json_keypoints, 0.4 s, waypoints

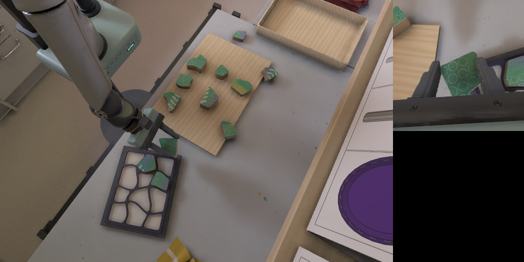R 493 -123 101, 69 11 -72, 15 -99 0, 49. Camera 673 -229 758, -20 26 -94, 85 53 -3
{"arm": {"points": [410.4, -136.1, 186.6, 487.8, -89.2, 100.5, 498.4, -157.6, 100.5]}}

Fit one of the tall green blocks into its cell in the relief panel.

{"arm": {"points": [418.4, -172.3, 164.6, 501.6, -144.9, 77.9, 501.1, -201.4, 78.0]}}
